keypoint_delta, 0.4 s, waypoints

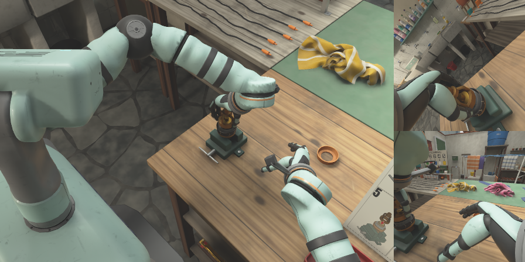R 156 710 479, -45 71 53, 76 0 65, 81, tips 13 -10 103, 18 89 104, 3 90 105. L 35 729 625, 0 100 -1, 75 0 -66, 40, tips 11 -12 104, 18 -65 105, 4 -64 105. Base. Camera 839, -5 78 63, 100 6 0

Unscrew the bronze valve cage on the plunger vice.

R500500500500500500500500500t500500500i500500500m500500500 L501499499498501547501500459t505476495i499515497m500508498 B500500500
